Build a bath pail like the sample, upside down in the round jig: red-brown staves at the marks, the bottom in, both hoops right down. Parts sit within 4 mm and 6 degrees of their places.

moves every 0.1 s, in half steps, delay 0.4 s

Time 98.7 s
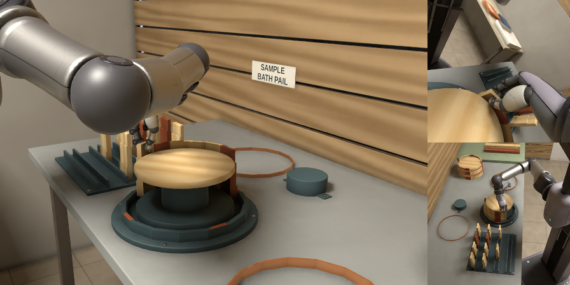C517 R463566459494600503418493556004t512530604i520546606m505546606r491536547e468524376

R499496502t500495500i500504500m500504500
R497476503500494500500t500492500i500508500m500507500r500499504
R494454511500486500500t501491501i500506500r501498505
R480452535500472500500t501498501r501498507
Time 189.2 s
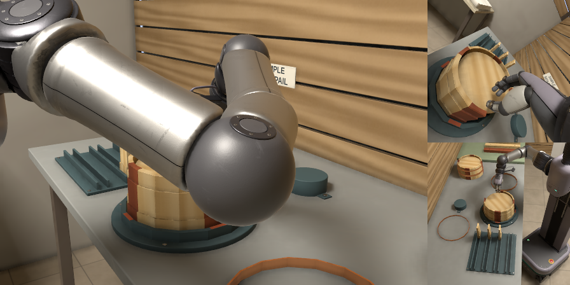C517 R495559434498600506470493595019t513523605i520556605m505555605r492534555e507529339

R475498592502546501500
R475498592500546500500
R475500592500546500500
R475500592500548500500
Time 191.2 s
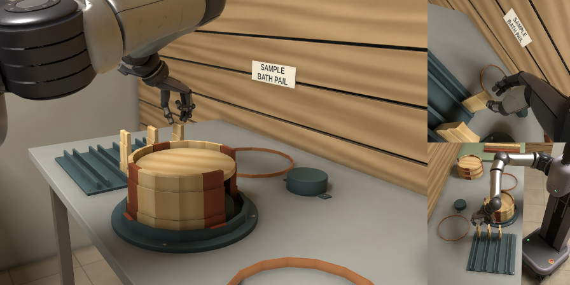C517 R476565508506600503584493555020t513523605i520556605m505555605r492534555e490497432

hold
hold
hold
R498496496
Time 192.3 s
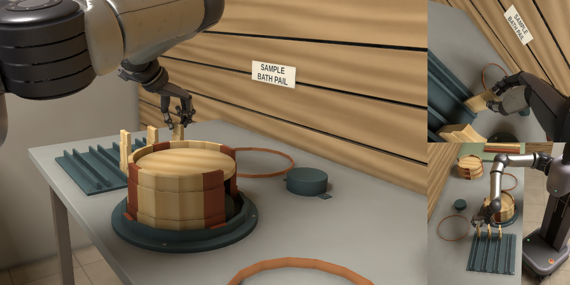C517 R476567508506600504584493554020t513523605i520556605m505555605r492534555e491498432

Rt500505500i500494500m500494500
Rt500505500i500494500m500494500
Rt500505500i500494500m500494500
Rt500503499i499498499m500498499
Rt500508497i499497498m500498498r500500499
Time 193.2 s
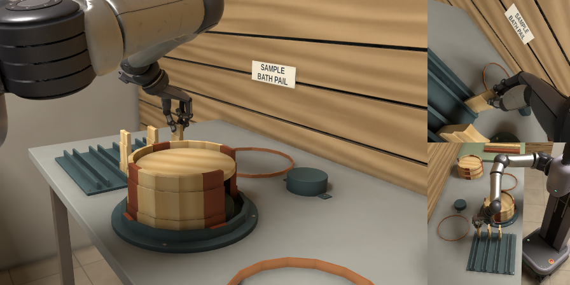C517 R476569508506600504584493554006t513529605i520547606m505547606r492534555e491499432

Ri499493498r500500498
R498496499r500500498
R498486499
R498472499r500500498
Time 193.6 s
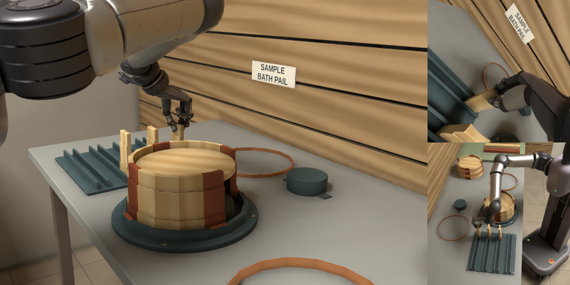C517 R476569508506600504584493554004t513531604i520547606m505548605r492534553e491499432

R497446497500494500500
R497422497500484500500e519466477
R498404496500470500500r500501498e529460464
R501394493500460500500e538458453
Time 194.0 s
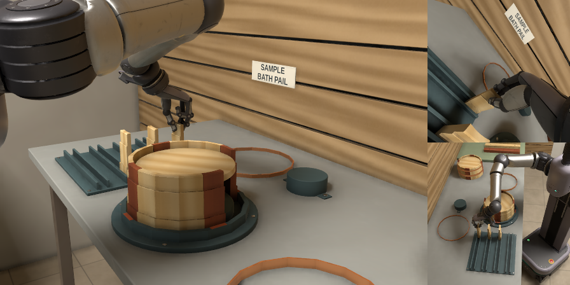C517 R477568508506600504584493554004t513531604i520547606m505548605r492534550e491498432

R507392482500456500500e545460441
R511396470500454500500
R519408451500454500500t502512496r500501499
R527422434500452500500
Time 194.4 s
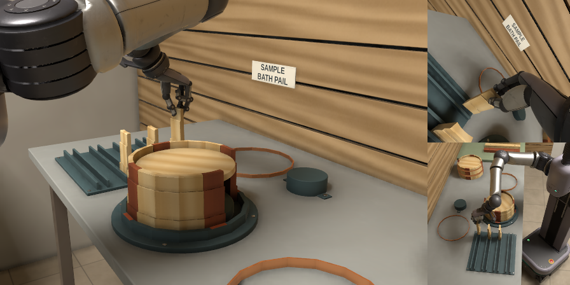C517 R476555507505600504577493563004t512531604i520547606m505548605r492534548e495491426

R533442417500454500500
R538460408500454500500
R540478402500454500500
R542490400500452500500
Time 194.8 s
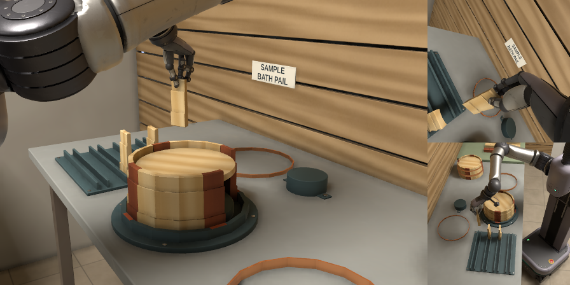C517 R479537502504600505556493582004t513531604i520547606m505548605r492535547e505486412

R542496400500452500500
R542498400500452500500
R542500400498454499500
R542500400498452499500
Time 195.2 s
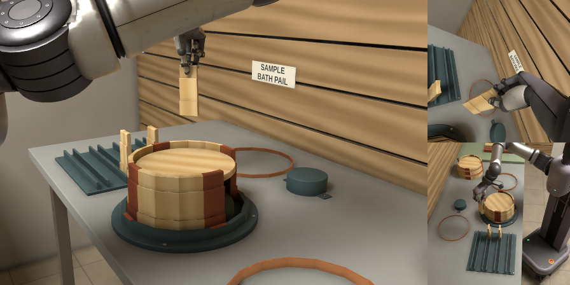C517 R487531486502600507531493595004t513531604i520547606m505547605r492536547e516491391

R543500401498452499500
R543498401500452500500
R543500401498452499500
R543500401498452499500
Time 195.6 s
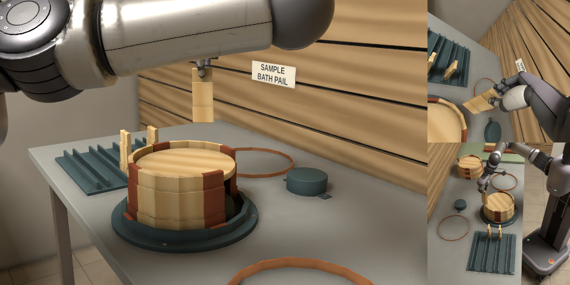C517 R494531468500600507503493600004t513531604i520547606m505547605r492536547e520505371

R543502401498454499500e475554444
R543508401497454500500
R539526406497452500500
R533544414498452499500
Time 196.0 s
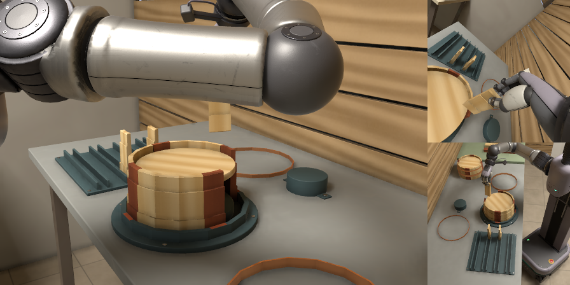C517 R502531451498600507474492596004t513531604i520547606m505547605r492536547e517520357

R521568435498452499500
R509588456498452499500
R496600479497452500500
R489602494498456499500
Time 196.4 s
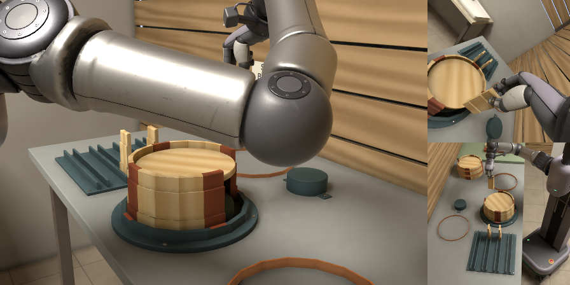C517 R510533434496600507448492585004t513531604i520547606m505547605r492536547e513528348

R486590504498466499500e499508504
R487572507500480500500e501506506
R491544505500490500500
R495522503
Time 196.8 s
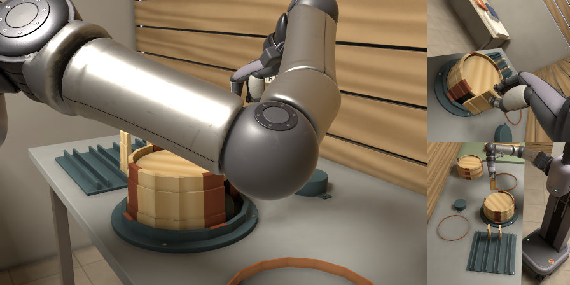C517 R511549426495600505426493567004t513531604i520547606m505547605r492536547e510531345

hold
hold
hold
hold
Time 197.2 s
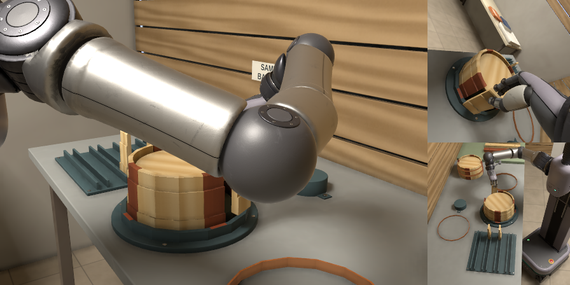C517 R509561427494600504418493557004t513531604i520547606m505547605r492536547e510532346

hold
R497500503
R499500504
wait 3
R499500504501500506500
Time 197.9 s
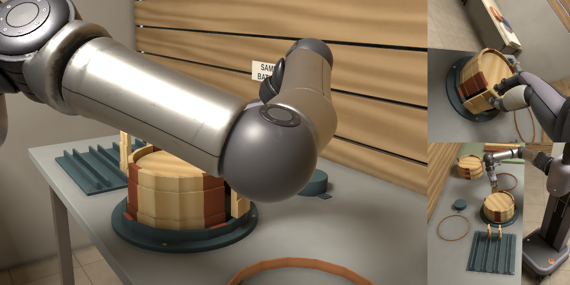C517 R509561427494600504418493557004t513531604i520547606m505547605r492536547e510532346

R499502507501498511500
R493504512502498510500
R485504516
R480502512500502503500
R483500509
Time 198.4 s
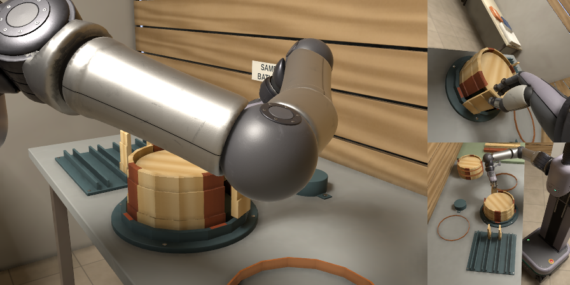C517 R509561428493600504418491557004t513531604i520547606m505547605r492536547e511532347

R489502504
R493502502500502500500
hold
hold
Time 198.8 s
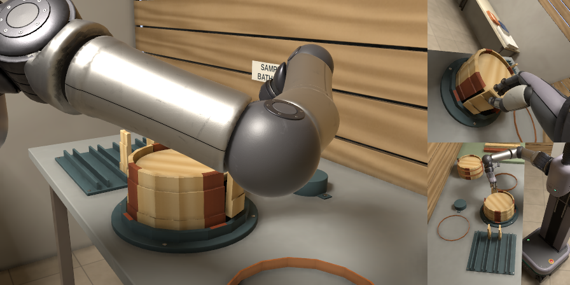C517 R507562430489599505418488557004t513531604i520547606m505547605r492536547e511531347

hold
R496502499500502500500
R496506499
R496512499
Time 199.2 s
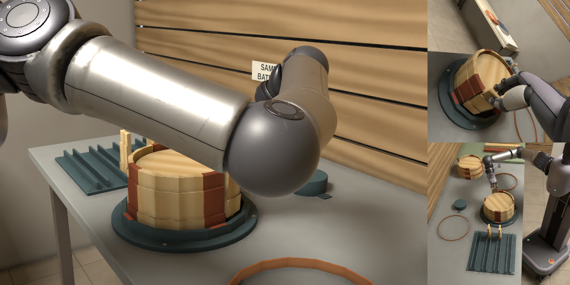C517 R506563430489599505419488557004t513531604i520547606m505547605r492536547e511531347

R497514500
R493514502497502495500
R488508506495502491500
hold
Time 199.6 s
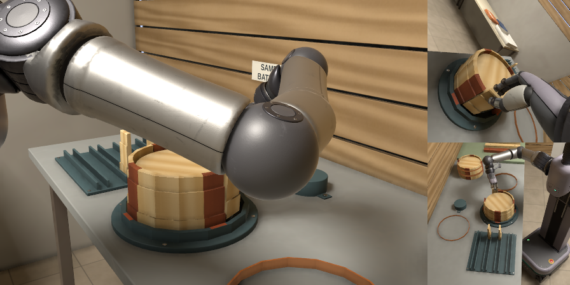C517 R506564430488599505420488558004t513531604i520547606m505547605r492536547e511532347

R493500505497500495500
hold
hold
hold
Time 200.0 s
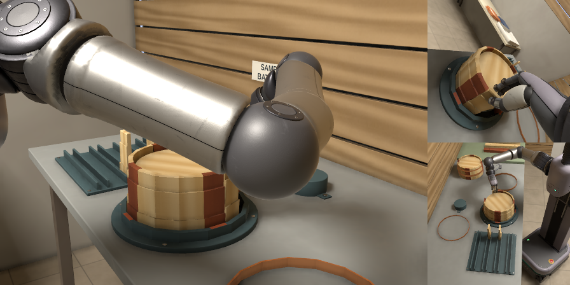C517 R505566430492600503420492559004t513531604i520547606m505547605r492536547e511531347

R499504502499500502500t501506498i499496498m500497499
R500508503497500503500t501500500i500499500m500499500
R500508503t500499500i500502500m500502500
Rt500498500i500503500m500503500
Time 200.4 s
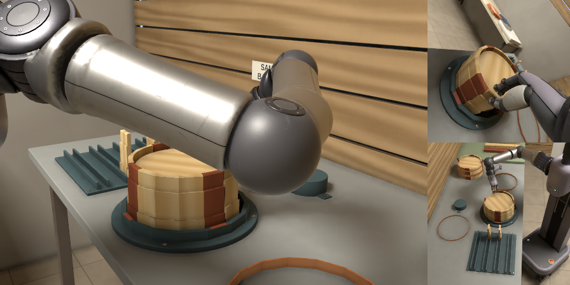C517 R505566431493600502420493559004t513531604i520547606m505547605r492536547e511531347

Rt500497500i500504500m500504500
R497496500498502499500t500494500i500508500m500507500r500499502
R497478500498506499500t500495500i500506500m500505500r500499504
R495460503500514500500t500497500r500498505
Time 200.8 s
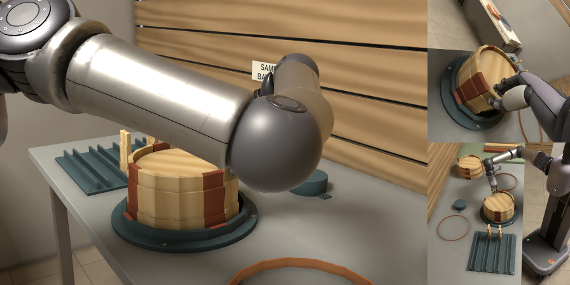C517 R505567431492600501420493559008t513528605i520549606m505549605r492536547e512530348

R483454515500526500500r500499505
R470462527501536498500r500500505
R459476542501542498500e498502499
R453490549501544498500r500500502e502500504
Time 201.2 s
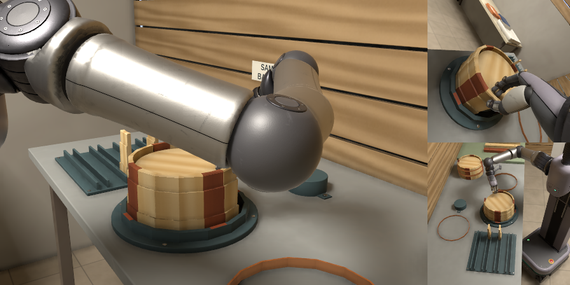C517 R505564431492600501422493562019t513523605i520556606m505555606r492534550e511530347

R449496551500544500500
R449498551500544500500
R449498551501546498500
R449498551503546500500
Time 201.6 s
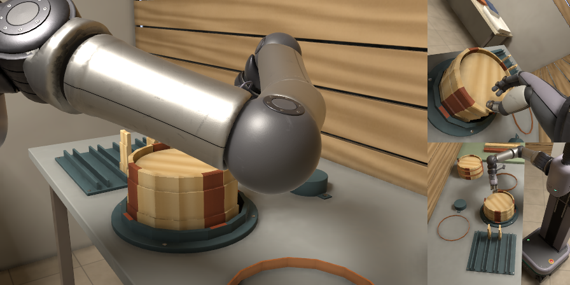C517 R499559437493600503438494578020t513523605i520556606m505555606r492534555e511530347

R447500550503546500500
R447500550502544501500
R447498550500544500500
R449498551500544500500
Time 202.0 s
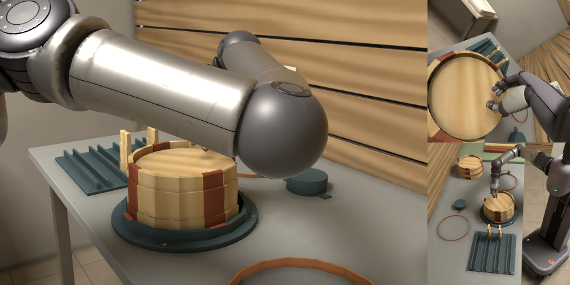C517 R490559446495600505462494592020t513523605i520556606m505555606r492534555e514526351

R449498551501546498500
R447498553501546498500
R449498551503546500500
R447498553502546501500
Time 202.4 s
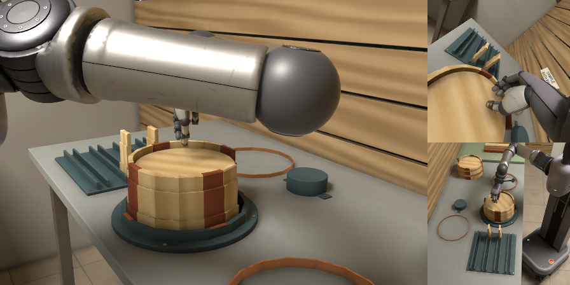C517 R482559455497600506488494599020t513523605i520556606m505555606r492534555e519516362

R449500551502546501500
R447498553500546500500
R446498552501546498500
R446498552501546498500
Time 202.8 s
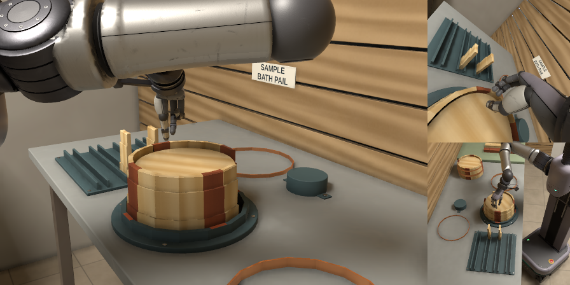C517 R473559464500600506515494599020t513523605i520556606m505555606r492534555e519500383

R447500550501546498500
R449498551500546500500
R449498551500544500500
R447498550500544500500
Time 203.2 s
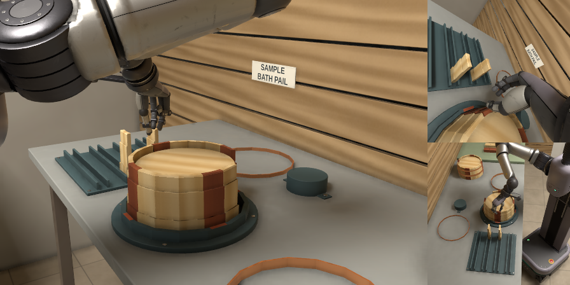C517 R464559473502600506541493591020t513523605i520556606m505555606r492534555e510490406

R447500550501544498500
R447504547501544498500
R457520537500540500500
R470536525500534500500e447534547
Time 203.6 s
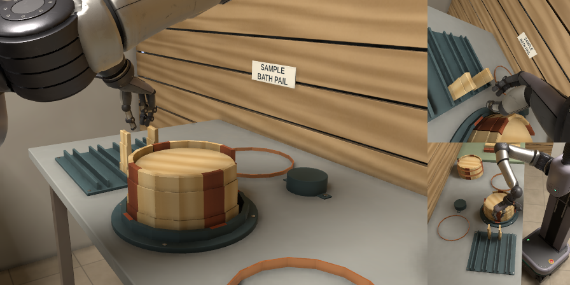C517 R456559482504600505565494576020t513523605i520556606m505555606r492534555e497487423

R486542512500522500500
R495536503
hold
R498508499
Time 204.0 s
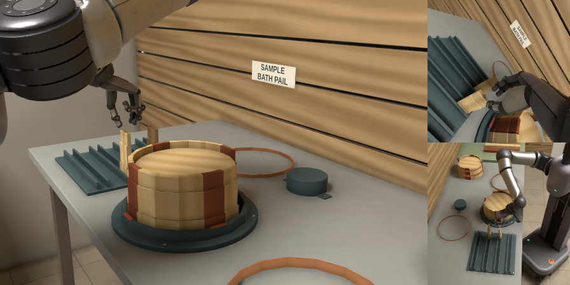C517 R448562489506600504581493558020t513523605i520556606m505555606r492534555e484490434

hold
hold
hold
hold
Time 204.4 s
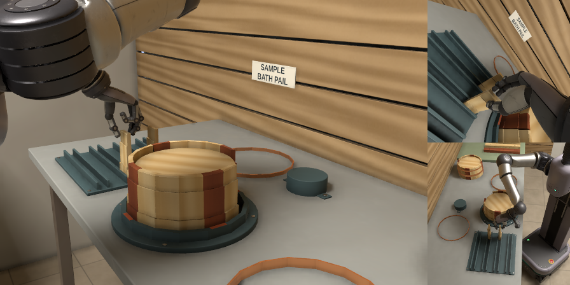C517 R448567490506600504584493554020t513523605i520556606m505555606r492534555e482493436

hold
R500498497
R498498496
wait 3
R500504500t500506500i500494500m500494500
R500510500
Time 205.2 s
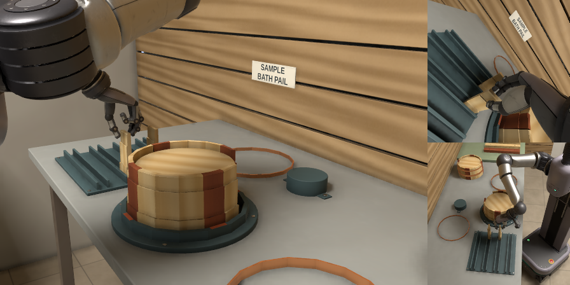C517 R448567489506600504584493554020t513523605i520556606m505555606r492534555e482493436

Rt500506500i500493500m500494500
R498504499t500506500i499493500m500494500
Rt500505500i499493500m500494500
Rt500502499m500499499
R498500499t500506498i499497498m500498498
